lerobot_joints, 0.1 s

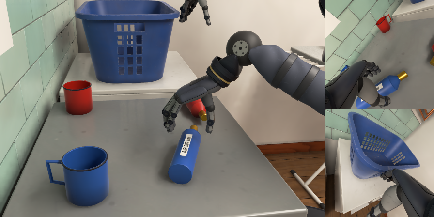R joints 107 6 -96 83 -109 80 -100, 586 71 242, 0 0 -100, 100 0 0, 96, tips 15 -12 123, 21 106 124, 4 106 125, -13 107 122, -28 104 102. L joints -42 40 56 128 50 -77 17, 302 534 71, -2 3 -100, -91 -41 0, 74, tips 15 -3 125, 21 -91 126, 4 -92 125, -12 -92 122, -28 -94 108. Torso joints 697. Camera -52 1119 413, 55 -73 -40, -80 -60 1
{"right_j1.pos": 107.1, "right_j2.pos": 6.0, "right_j3.pos": -96.4, "right_j4.pos": 82.8, "right_j5.pos": -108.8, "right_j6.pos": 79.6, "right_j7.pos": -100.3, "right_grip.pos": 100, "right_thumb_x.pos": 14.9, "right_thumb_y.pos": -12.0, "right_thumb_z.pos": 123.1, "right_index_x.pos": 21.1, "right_index_y.pos": 105.6, "right_index_z.pos": 124.3, "right_middle_x.pos": 3.9, "right_middle_y.pos": 106.3, "right_middle_z.pos": 125.3, "right_ring_x.pos": -12.6, "right_ring_y.pos": 106.7, "right_ring_z.pos": 121.6, "right_little_x.pos": -28.2, "right_little_y.pos": 104.3, "right_little_z.pos": 102.2, "left_j1.pos": -42.4, "left_j2.pos": 40.2, "left_j3.pos": 56.2, "left_j4.pos": 128.4, "left_j5.pos": 49.8, "left_j6.pos": -77.0, "left_j7.pos": 16.7, "left_grip.pos": 77, "left_thumb_x.pos": 15.1, "left_thumb_y.pos": -2.7, "left_thumb_z.pos": 124.7, "left_index_x.pos": 21.0, "left_index_y.pos": -91.1, "left_index_z.pos": 125.6, "left_middle_x.pos": 4.1, "left_middle_y.pos": -91.6, "left_middle_z.pos": 125.3, "left_ring_x.pos": -12.4, "left_ring_y.pos": -92.0, "left_ring_z.pos": 121.5, "left_little_x.pos": -28.0, "left_little_y.pos": -93.8, "left_little_z.pos": 107.6, "t1.pos": 697.2}

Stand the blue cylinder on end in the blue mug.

{"right_j1.pos": 107.2, "right_j2.pos": 6.0, "right_j3.pos": -96.4, "right_j4.pos": 82.8, "right_j5.pos": -108.8, "right_j6.pos": 79.6, "right_j7.pos": -100.3, "right_grip.pos": 100, "right_thumb_x.pos": 14.9, "right_thumb_y.pos": -12.0, "right_thumb_z.pos": 123.1, "right_index_x.pos": 21.1, "right_index_y.pos": 105.6, "right_index_z.pos": 124.3, "right_middle_x.pos": 3.9, "right_middle_y.pos": 106.3, "right_middle_z.pos": 125.3, "right_ring_x.pos": -12.6, "right_ring_y.pos": 106.7, "right_ring_z.pos": 121.6, "right_little_x.pos": -28.2, "right_little_y.pos": 104.3, "right_little_z.pos": 102.2, "left_j1.pos": -42.2, "left_j2.pos": 38.2, "left_j3.pos": 52.9, "left_j4.pos": 126.8, "left_j5.pos": 47.0, "left_j6.pos": -73.4, "left_j7.pos": 15.5, "left_grip.pos": 77, "left_thumb_x.pos": 15.2, "left_thumb_y.pos": -2.2, "left_thumb_z.pos": 124.9, "left_index_x.pos": 21.0, "left_index_y.pos": -91.3, "left_index_z.pos": 125.6, "left_middle_x.pos": 4.0, "left_middle_y.pos": -92.1, "left_middle_z.pos": 125.3, "left_ring_x.pos": -12.5, "left_ring_y.pos": -92.3, "left_ring_z.pos": 121.6, "left_little_x.pos": -27.2, "left_little_y.pos": -94.1, "left_little_z.pos": 107.0, "t1.pos": 697.2}
